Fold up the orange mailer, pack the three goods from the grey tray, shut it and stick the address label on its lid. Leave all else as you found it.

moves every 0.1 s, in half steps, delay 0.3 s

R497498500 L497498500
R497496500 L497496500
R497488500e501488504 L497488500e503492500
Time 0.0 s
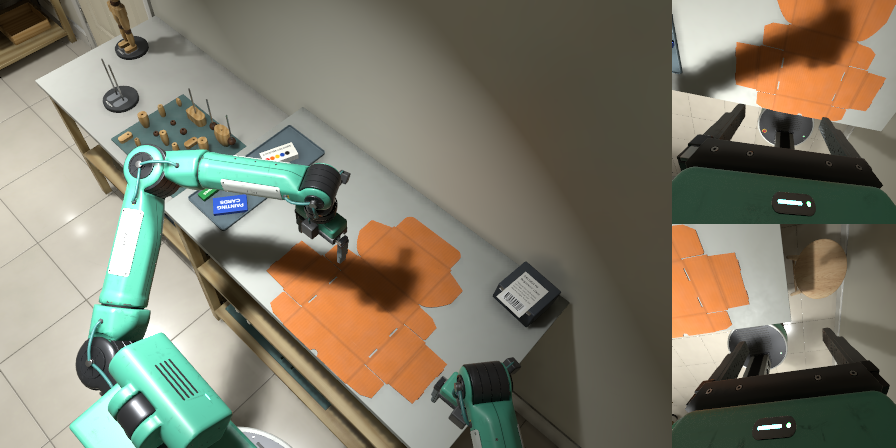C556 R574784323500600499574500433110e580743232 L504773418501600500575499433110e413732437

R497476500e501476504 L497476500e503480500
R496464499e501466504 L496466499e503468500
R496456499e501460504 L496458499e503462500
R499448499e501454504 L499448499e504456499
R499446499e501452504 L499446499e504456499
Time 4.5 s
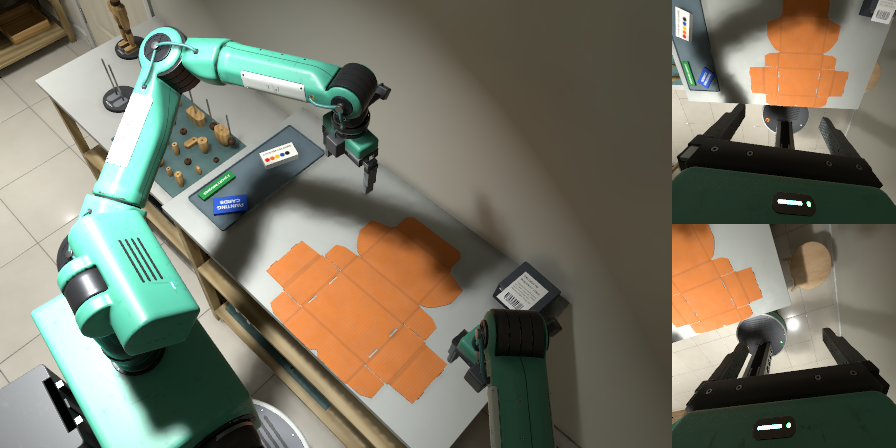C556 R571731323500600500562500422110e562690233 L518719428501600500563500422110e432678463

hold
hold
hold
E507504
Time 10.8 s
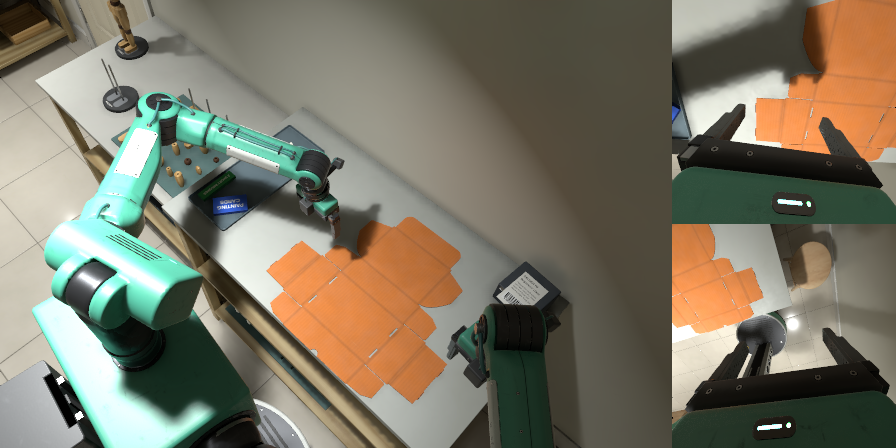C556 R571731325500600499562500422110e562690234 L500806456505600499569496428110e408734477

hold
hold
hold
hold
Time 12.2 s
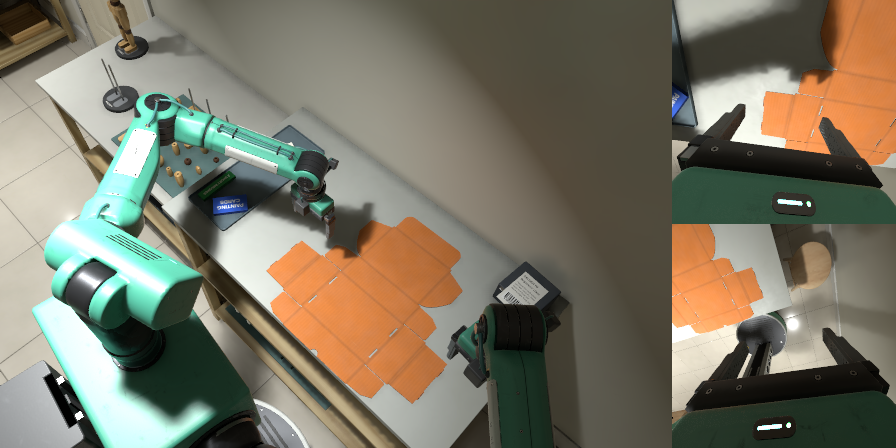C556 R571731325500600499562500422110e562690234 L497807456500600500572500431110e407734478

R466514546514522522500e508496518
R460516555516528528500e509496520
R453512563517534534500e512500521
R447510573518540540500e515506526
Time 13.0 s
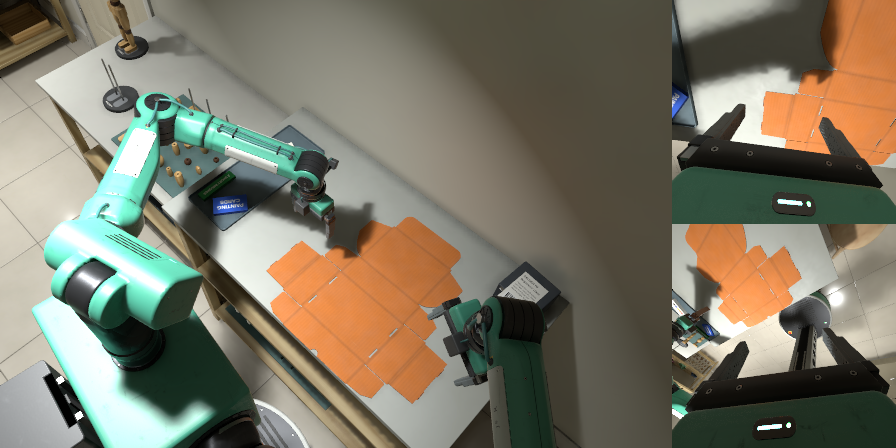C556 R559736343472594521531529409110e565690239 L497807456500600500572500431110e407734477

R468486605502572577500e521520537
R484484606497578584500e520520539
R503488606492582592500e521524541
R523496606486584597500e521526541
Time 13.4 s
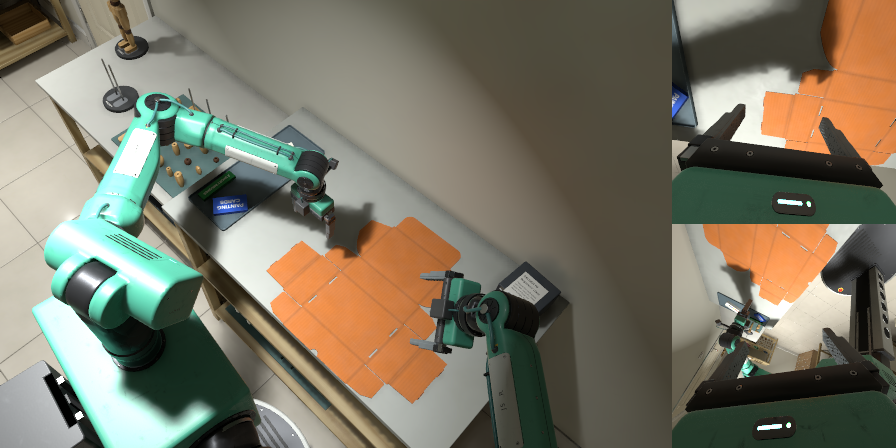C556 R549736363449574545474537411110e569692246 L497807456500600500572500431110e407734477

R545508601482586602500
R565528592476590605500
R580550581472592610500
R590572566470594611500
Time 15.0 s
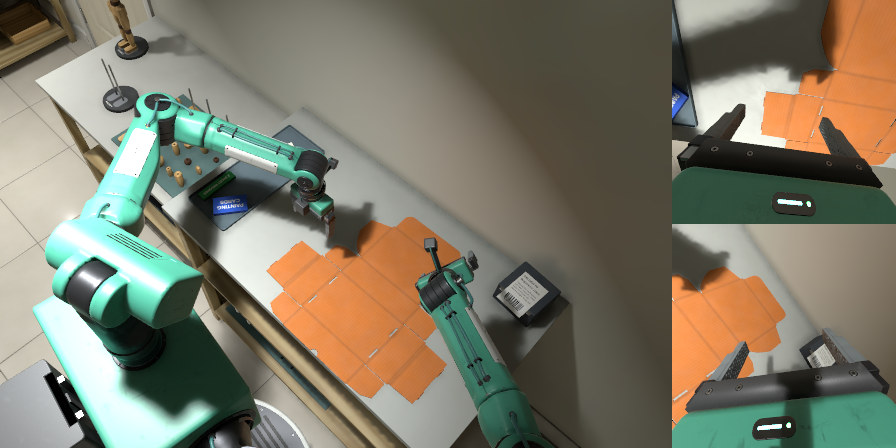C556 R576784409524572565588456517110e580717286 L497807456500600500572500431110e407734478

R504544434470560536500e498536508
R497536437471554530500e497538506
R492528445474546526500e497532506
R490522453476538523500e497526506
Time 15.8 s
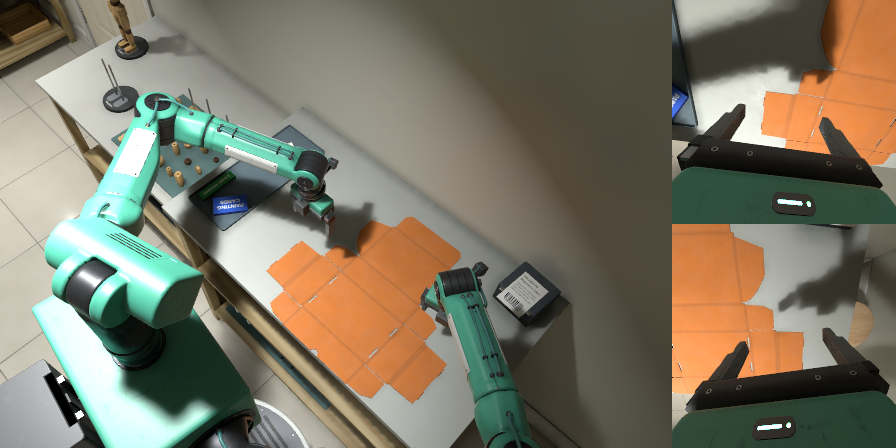C556 R578806385508599509581499441110e579732289 L497807456500600500572500431110e407734477

R496502493497504502500
R498498497
hold
hold
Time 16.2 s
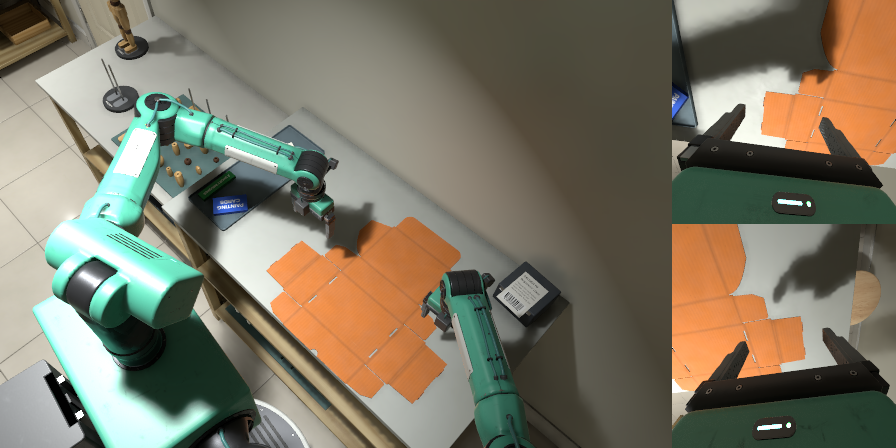C556 R576808381500600501572500431110e579735289 L497807456500600500572500431110e407734478

hold
hold
hold
R499496498
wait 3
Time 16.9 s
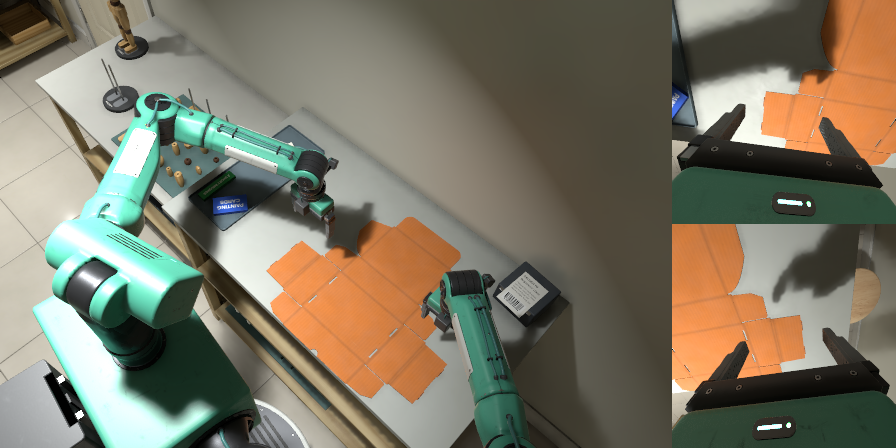C556 R576808380500600500572500431110e579735289 L497807456500600500572500431110e407734478

R500534525500500500460 L527530503502500499460
R502572549500500500460 L555564508502500499460
R501600547498500501460 L552592510501500502460
R502598529500500500460e482548545 L531592506500500500460
R499562510502500499460 L509558500502500499460
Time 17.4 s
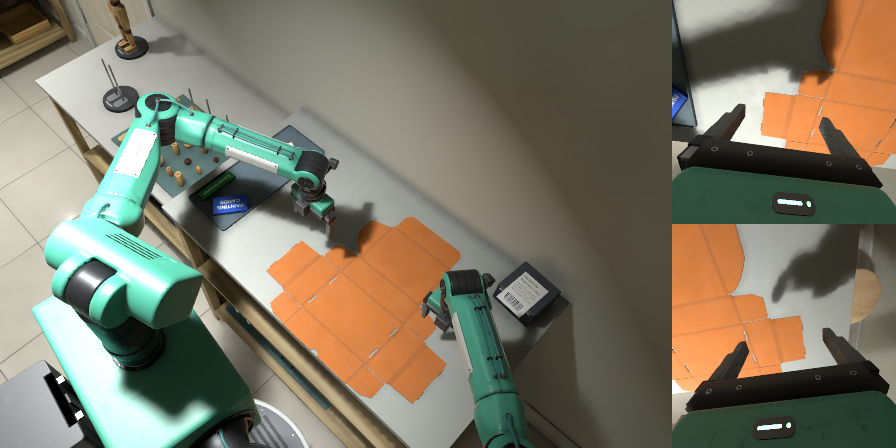C556 R576809382500600500572500431110e578736291 L498809457501600500572500431107e409735477

R498518501502500499460 L499518498502500499460
R496498497502500499469 L498498497502500499473
hold
hold
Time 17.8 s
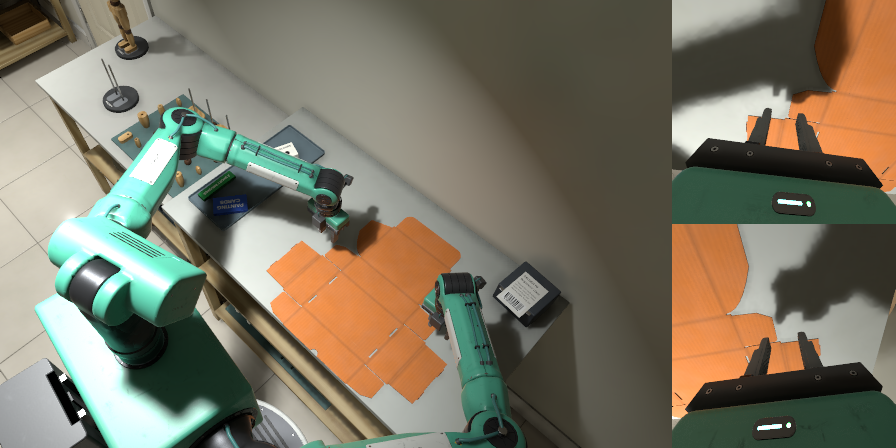C556 R577828390500600499572500431030e575745300 L506827458499600500572500431027e418744475

hold
hold
hold
hold
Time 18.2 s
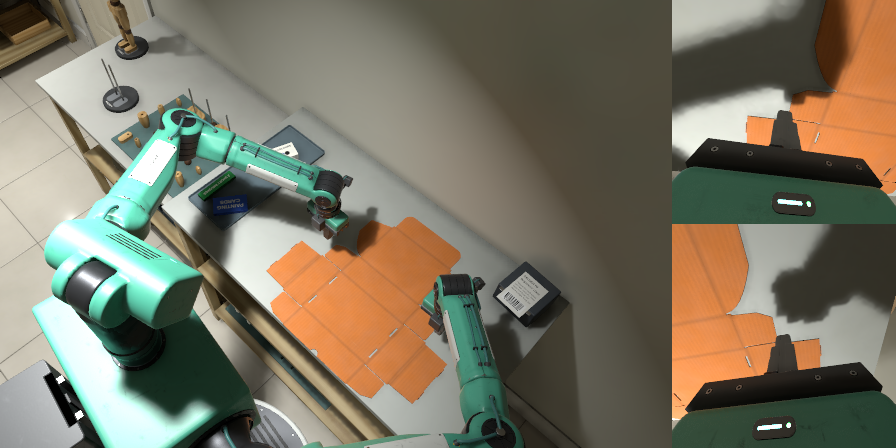C556 R577828389500600500572500431000e575745300 L506827458500600501572501431000e418744474

hold
R502538499 L496540500
R503574498 L492578502
R501578497 L492582502
R500550500 L498554501e513522490
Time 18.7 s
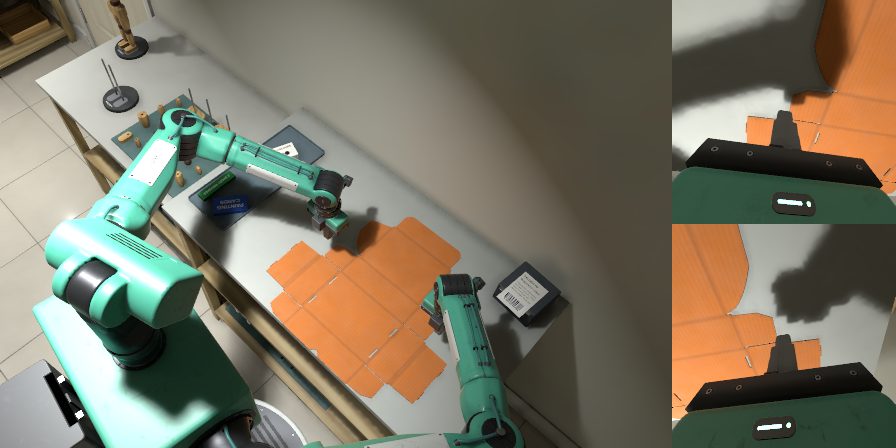C556 R577828390500600500572500431000e575745300 L506827458500600501572500431000e418744475

R499524498 L498526497
hold
hold
R490510506 L508510489
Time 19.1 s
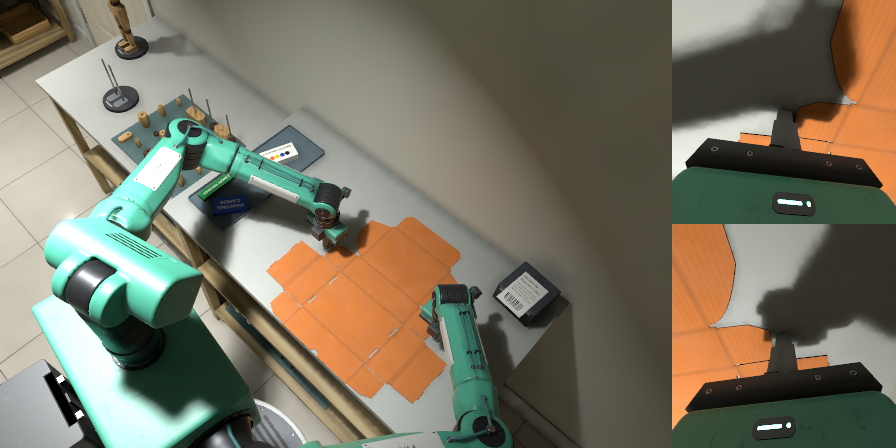C556 R577840390500600500572500431000e573752303 L505840459500600501572500431000e420750473

R482504513 L514504480
R481500515 L516500480
R485494511 L510494485
R490482506 L506482490
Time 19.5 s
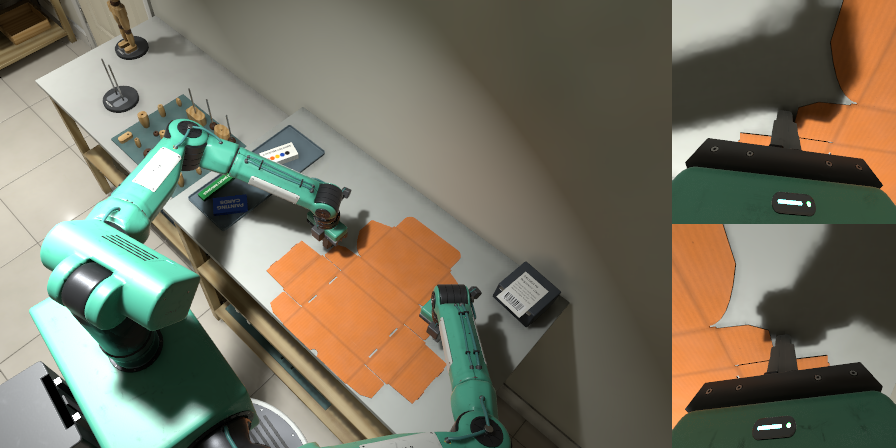C556 R577840390501600500572499431000e572752303 L506840458499600501572501431000e421750472

R488464507e505480509 L509464488
R480446514 L516444480498500497500
R477444515 L520444478
R496484497507498508500 L498484497493500492500
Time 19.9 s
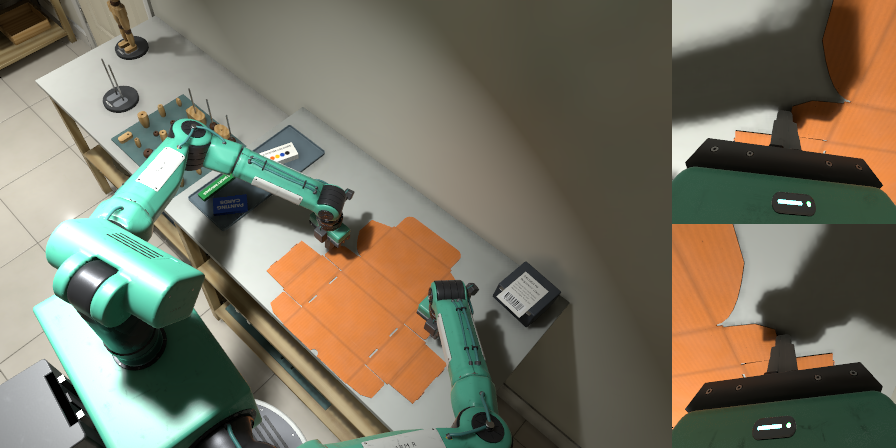C556 R576839391501600499572499431000e572752304 L507839457498600501572502431000e422750472

R520530475509498511500 L475530521490500490500e464510504
R522550474511500512500 L473548522489500488500
R506536494511500512500 L493536504490500487500
R489520509509500508500 L508520486492500491500
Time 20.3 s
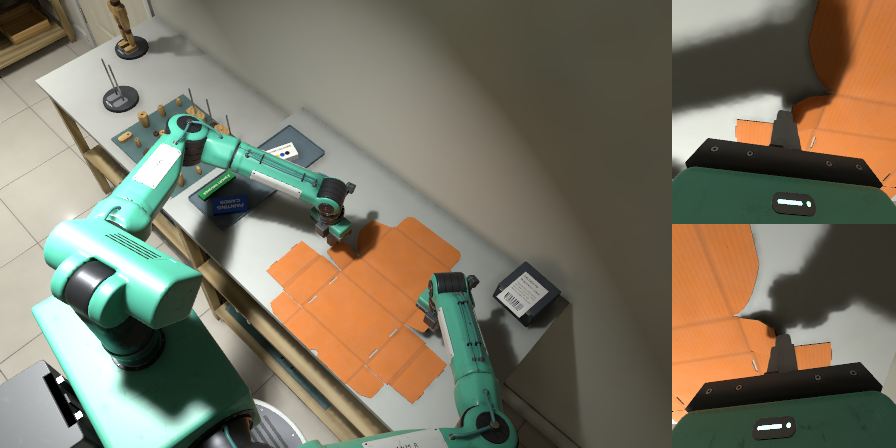C556 R575833391498600501572502431000e574748304 L507833456501600499573498431000e421747473

R481504515509500508500 L515504482492500491500
R482488513516500516500 L514486485484502484500
R488476507522500522500 L508474489478500478500
R484466509522500522500e503504473 L511466487480500477500
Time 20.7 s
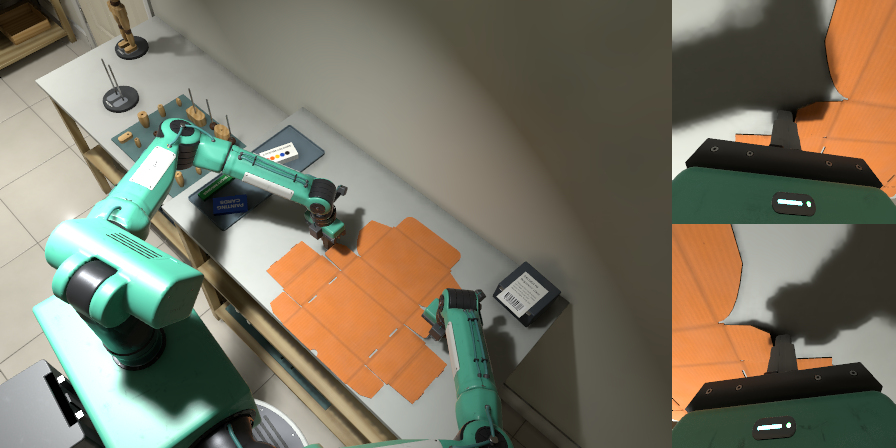C556 R576840391491599508572512432000e573754299 L507840457509599492572488432000e415750473

R482462513516500516500 L515464482486500483500
R475464521509500508500 L523464476492500491500
R468468529 L531466469
R460474539 L539476460
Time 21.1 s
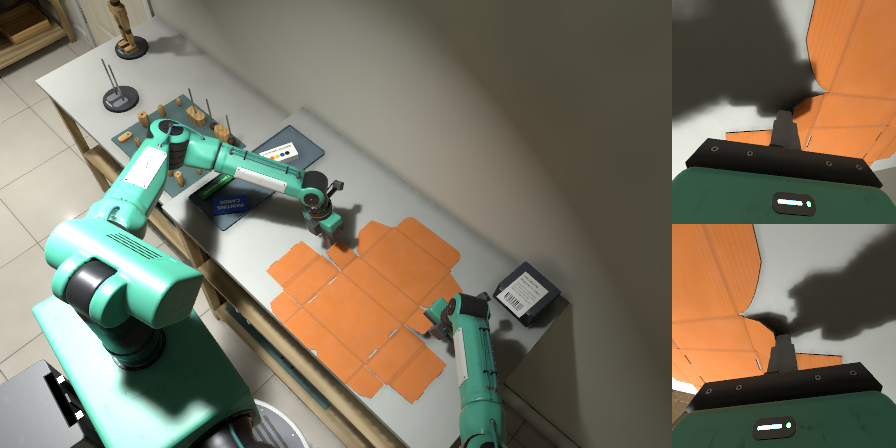C556 R573835393478595521569531434000e573755294 L509835455523595479569469434000e409751474

R458484540 L543484458e550500495
R454494537 L541494459e551502492
R458502535 L537500461e549508489
R461512533 L536512462e547516485
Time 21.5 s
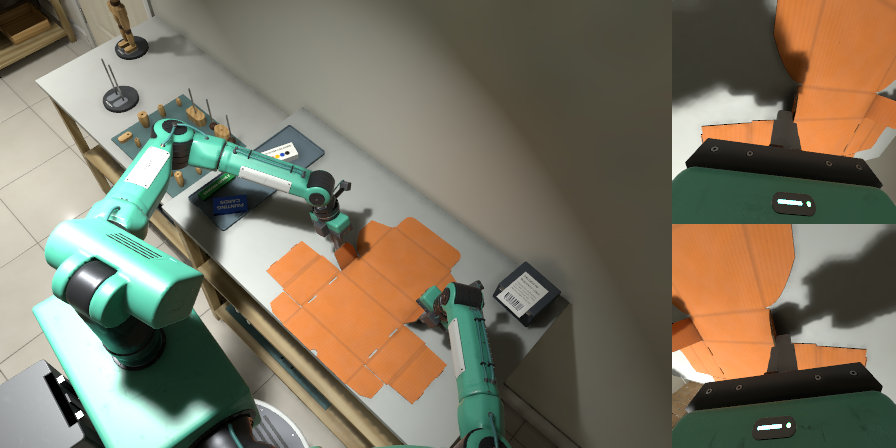C556 R567829400475594524568534435000e573754296 L516829448525594477568466435000e412751473

R463522532 L535522464e546520483
R464528530 L534528467e545522482
R467528528 L531528469e540522482
R479528519 L521528477e532520484
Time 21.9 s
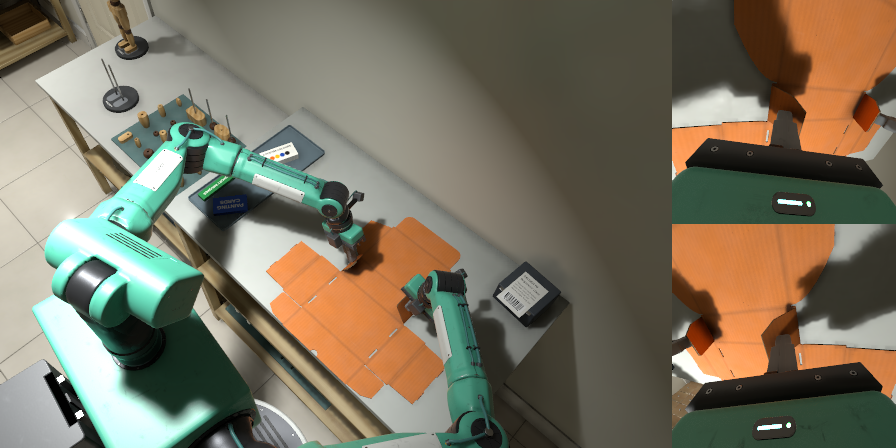C556 R558831408475594523568534435000e571755303 L524830440525594477568467435000e421752472

R487526510 L510526485
R494518501 L502518495
R496498500 L501498497
R496460500 L501460497
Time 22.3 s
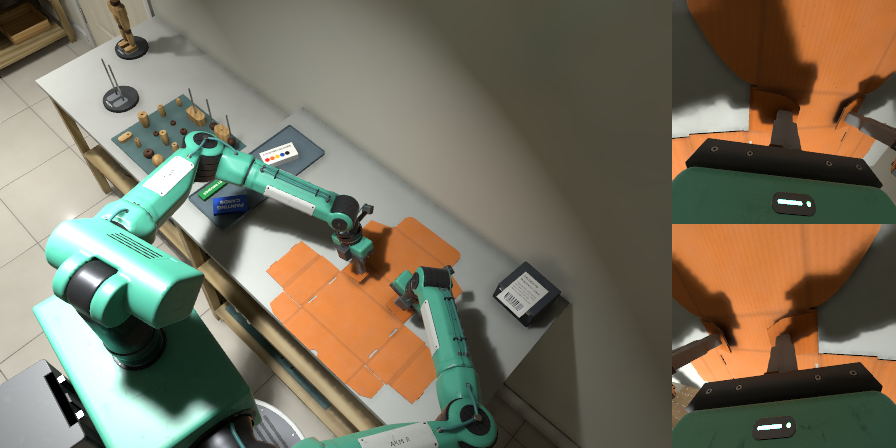C556 R553837413475594523568534435000e568759310 L530837435525594477568467435000e429756468

R497416495e519458494 L495416496
R500396472496500497500e529442474 L472396495502500503500
R499408441493500492500e531444457 L441408494506500506500
R498446411490500490500e527460439 L413444492509500511500
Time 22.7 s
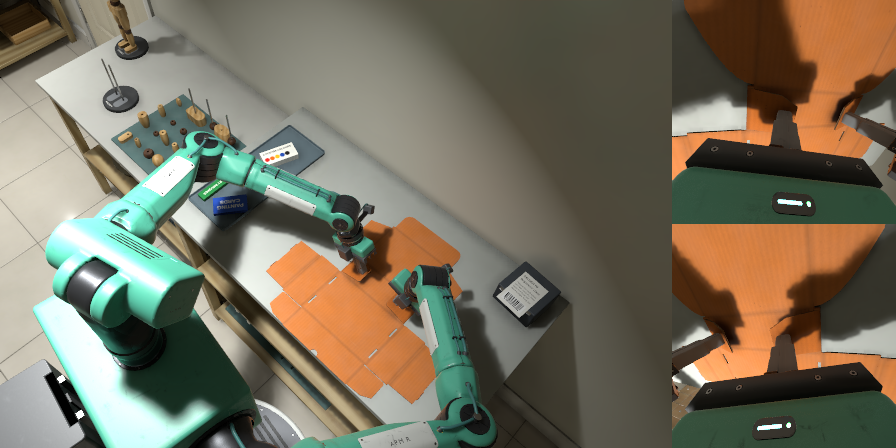C556 R553833413475594524568534435000e568759310 L530833435525594477568466435000e429756468

R499476393489500488500e523470430 L394476491512500514500
R494496384486500487500e518478426 L385496487513500515500
R489502382485500486500e514480430 L384502481513500515500
R480506383485500486500 L386508472513502515500
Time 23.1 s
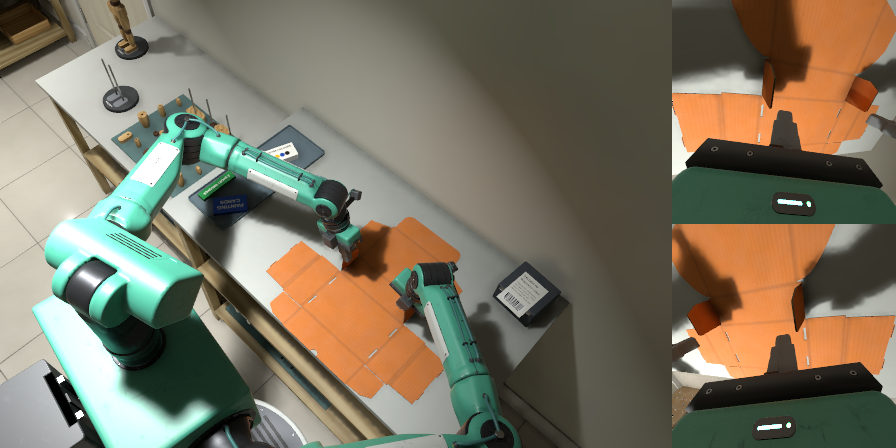C556 R552817400481596519570527433000e574748301 L517817434520596482570473434000e421746473

R470510386486500487500 L388512464513502515500
R466514386485500486500 L390516459513500515500e464500502
R464518392486498487500 L393518457512500514500e472500500
R468532406490498490500 L407534461509500511500
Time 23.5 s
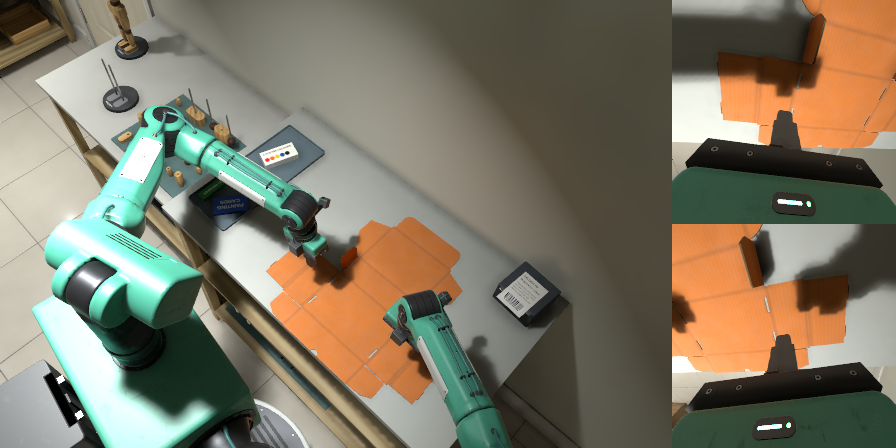C556 R549818376491599509572513431000e578743285 L493818430510599492572487431000e408743476

R473546423493500495500 L425546469505500509500
R484534456496500497500 L458532482
L484512493
hold
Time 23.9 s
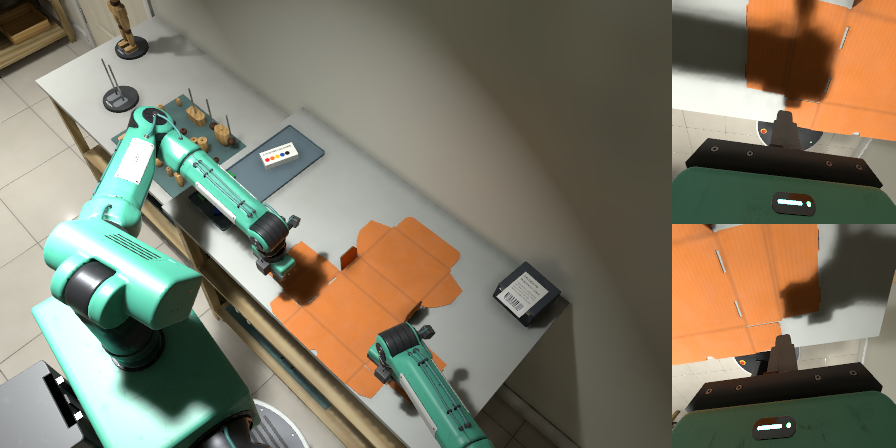C556 R542823355499600501573501431000e577743273 L472824422501600500572499431000e401743476

hold
R499538498 L495538498
R498574497e493532516 L492574498
R495576496 L494574497
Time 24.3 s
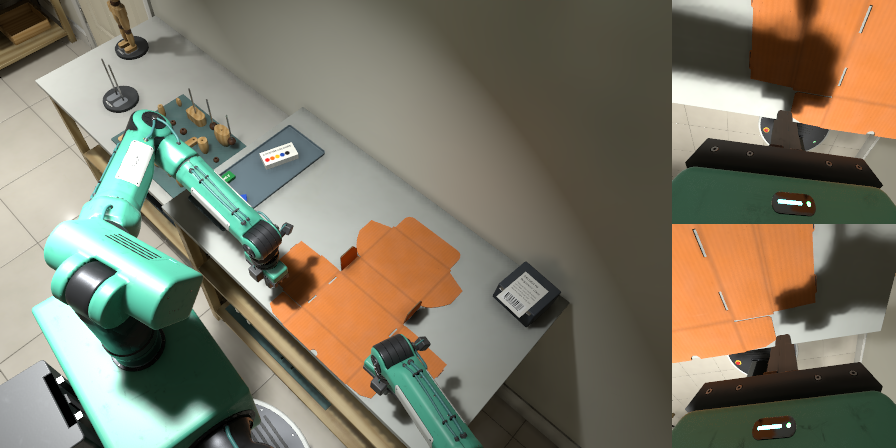C556 R541826351500600500573500431000e577745270 L469827420500600500572500431000e399746475

R496550500 L499550498
R490524506 L506522490
R484504512 L514504483e527506499
R483500514 L514500483
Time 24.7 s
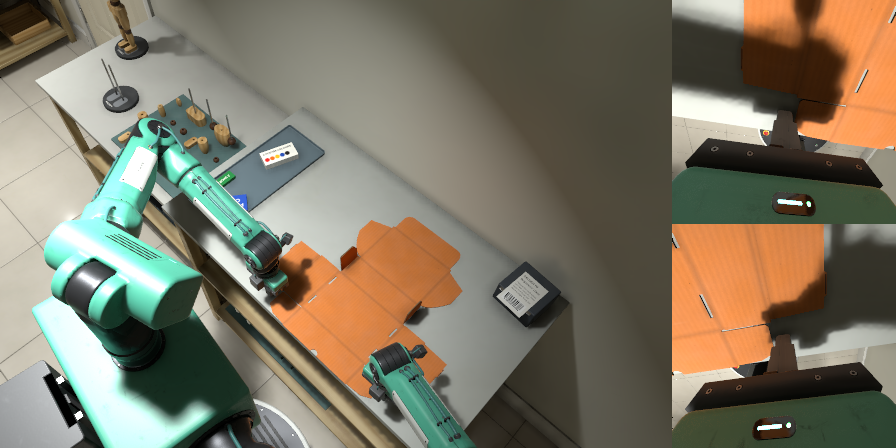C556 R541839351500600500573500431000e576750272 L468839420500600500572500431000e399751474

R492496509 L510496490
R494482506 L505482493
R491464508 L508464491
R483446514 L515448482
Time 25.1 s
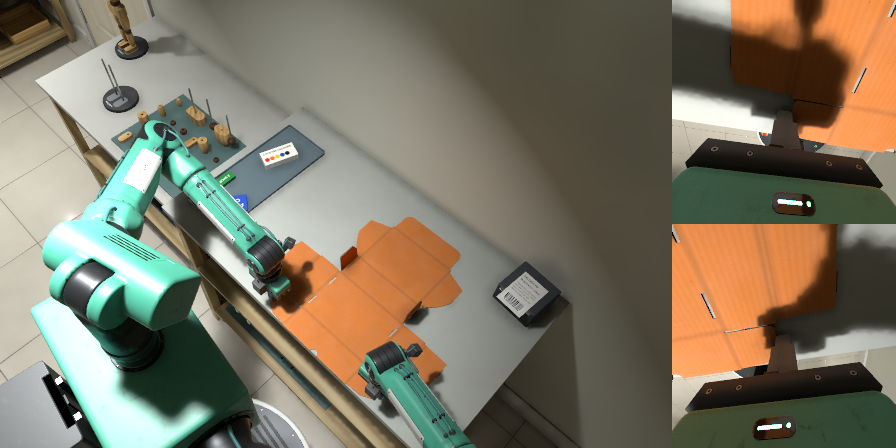C556 R539840353500600499572499431000e575752275 L470840418499600501572501431000e403753473

R478446514 L517446481
R500484496506500506500e502488483 L496484500494500494500
R525532475510500510500e496500447 L474528524491500489500
R523548476511500512500 L473546522489500488500
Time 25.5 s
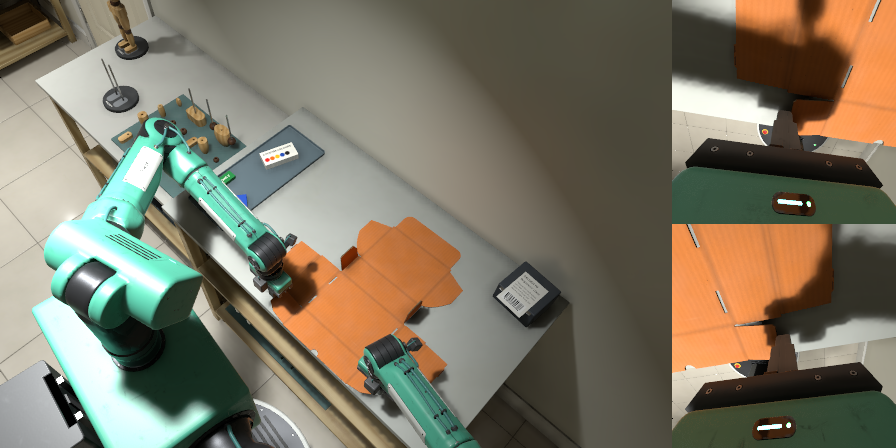C556 R538833354501600499572499431000e576750275 L471833417499600501573502431000e404751474

R502536492511500512500 L493536504489500488500
R489520509510500510500 L510520490491500489500
R484504516509500508500 L516504484492500491500
R485488513515500514500 L514488485485500486500
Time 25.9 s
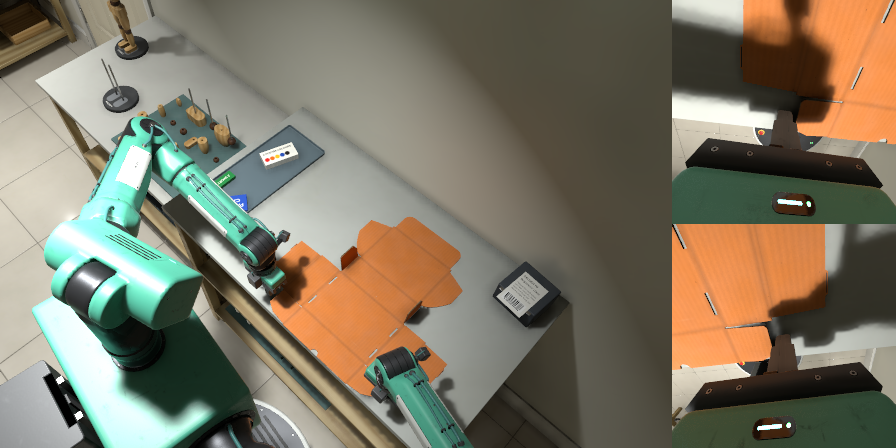C556 R541838351494600505572508431000e575750268 L468838420505600495572493431000e395750474

R488476507520500523500 L508476489478500478500e454480500
R486466508522500522500 L508466486480500477500e454478500
R482462513516500516500 L514462483486500483500e478482501
R475464521509500508500 L522464478492500491500
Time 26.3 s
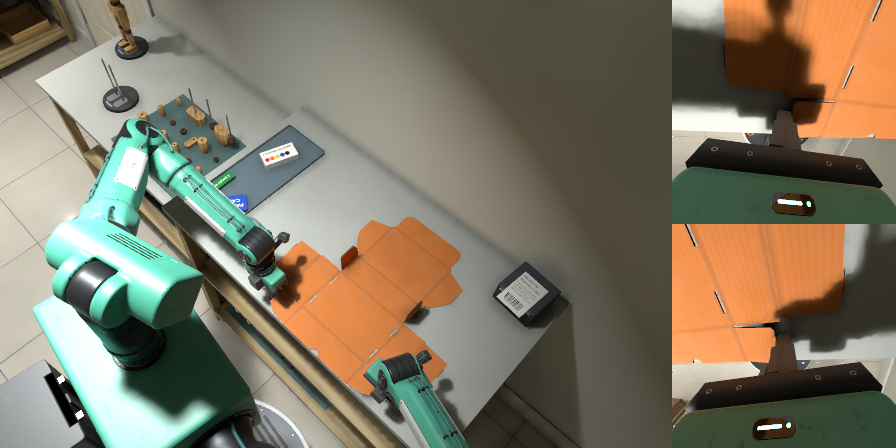C556 R538838354485598514571521432000e574752265 L471839418515598486571480433000e392751473

R468468529 L532468471
R461478536 L538476462
R456486541e506508556 L543484458
R455494539 L541494459
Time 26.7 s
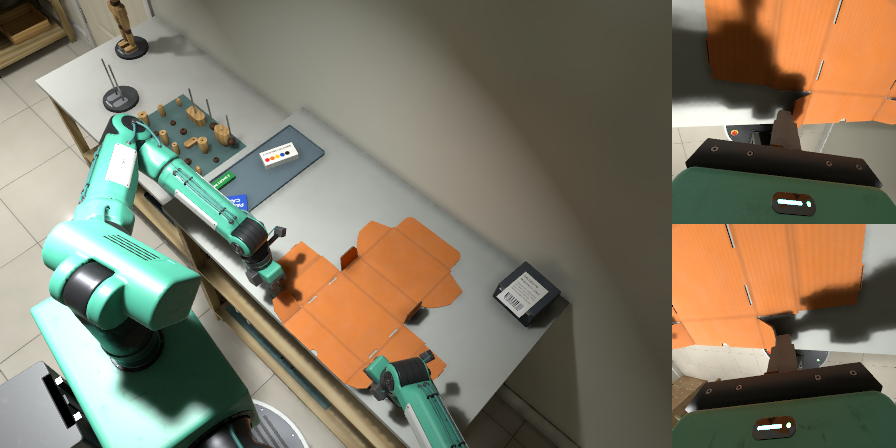C556 R534831357475594524568535435000e574750259 L474831414525594477568466435000e386748474

R459500537 L539502460
R461514533 L537514463
R463524532 L535524464
R465528531 L531528466
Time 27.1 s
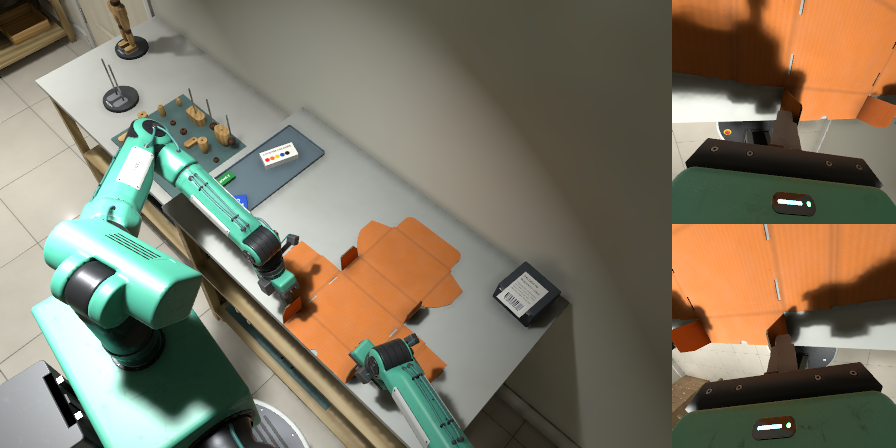C556 R526829365475594524568534435000e575751269 L483829406525594477568466435000e397751474

R467528528 L528528468e548526487
R477528520 L522528478e535520489
R485528511 L511528487e520516491
R492518502 L503518494
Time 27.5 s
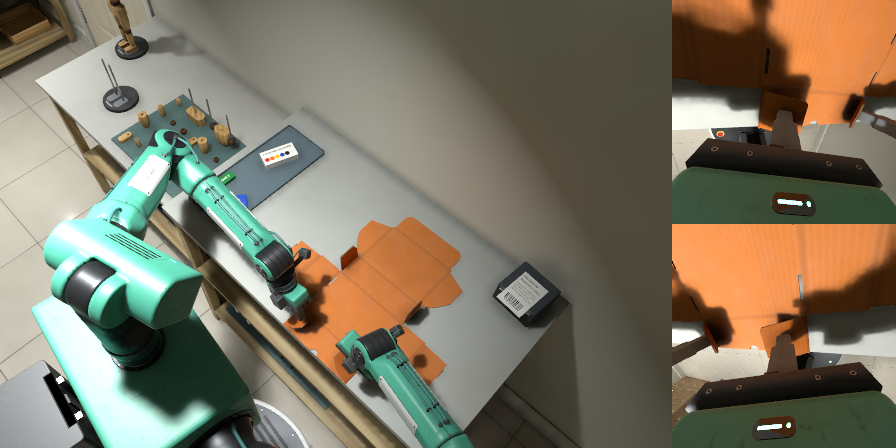C556 R519834372475594523568534435000e573757279 L490834399525594477568466435000e408758471

R497502499501500497500 L500500496
R497484499504502491500 L500464496
R497462499509502483500 L502424499497500502500
R499454498514504476500e506486499 L506404510497502511500
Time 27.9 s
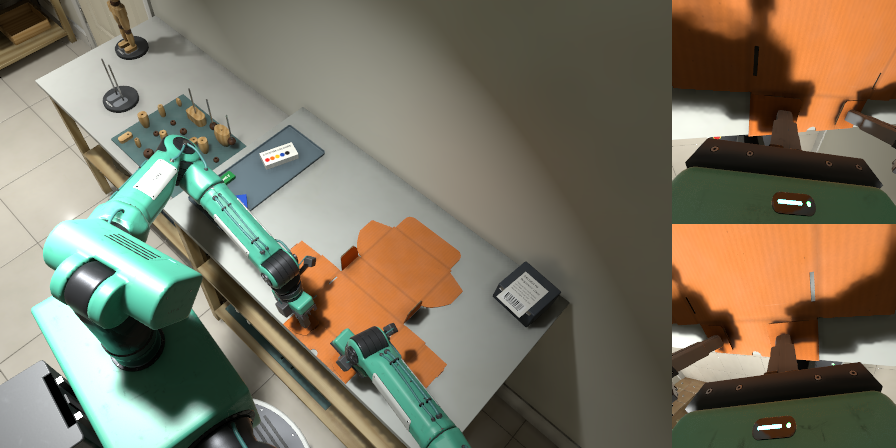C556 R516838375476594524568534435000e572761283 L493838397525594478568467435000e413761470

R499458498517506470500e504492503 L512410525496504521500
R499464498516506468500 L528438551495504528500
R500464500516506468500 L542468570495504528540
R500466500516506468500 L548486581495504528500
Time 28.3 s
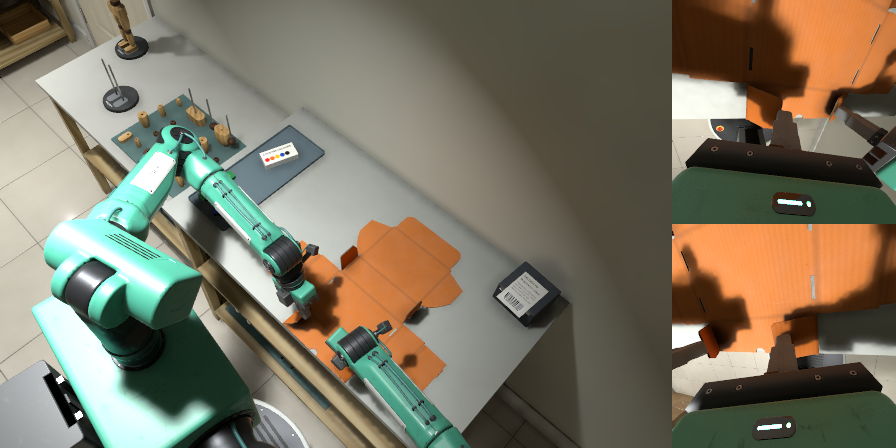C556 R516831374489595531571529436000e573759283 L494823398520595476569469435000e414755472

R501466497517506470540 L547494584495504528500e550478495
R502466492517506470500 L548496585497504527500
R509470483516506468500 L547498584497504527500
R513478479518506467500e494514497 L547498584497504527500
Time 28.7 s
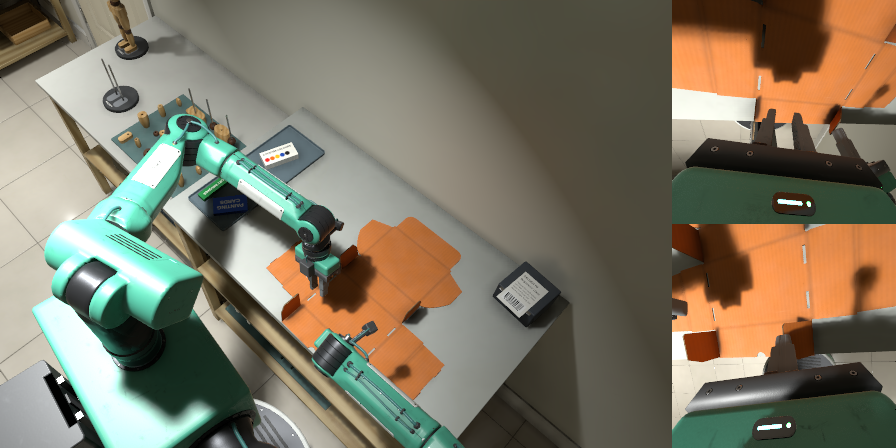C556 R516824375512590542574520435000e572761285 L502817413499596472573481434036e421747473

R515486473518506467500e493514492 L547502584497504527500
R517494472516506468500 L549508583497502523500
R518500471516506468500 L546514577498502517500
R517502470516506468500 L527510549500502512500
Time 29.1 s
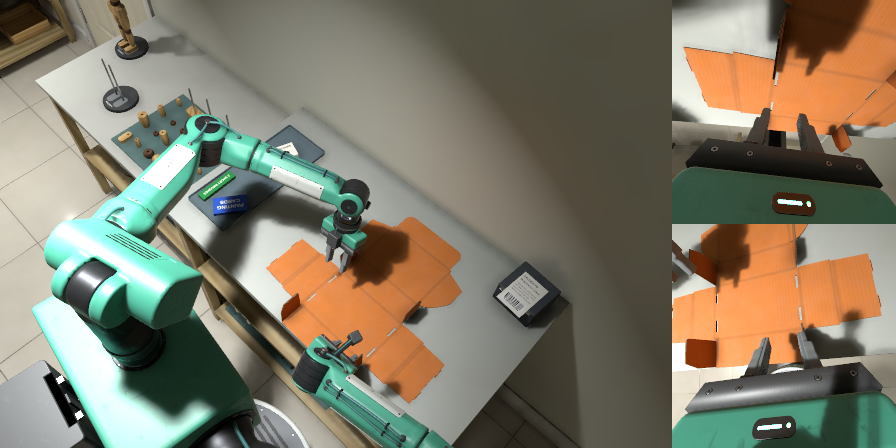C556 R518818371534579552575511434040e571764285 L513816431479593469573493432040e434744470

R516502471516506471500 L507504517
R508500482510504481500
R501498493505500493500
hold
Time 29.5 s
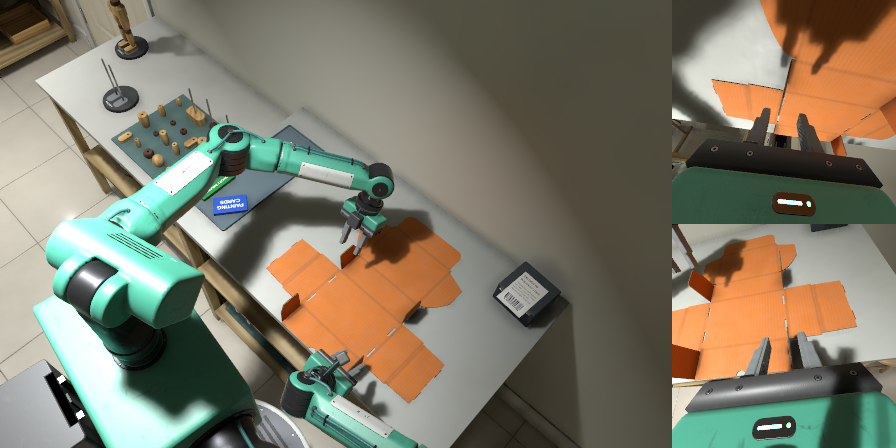C556 R522818365552563558573502432040e568768282 L521818444468589466572500431040e447745464

R500500500
hold
hold
R493518504500502500500e494508517 L505530502490502510500
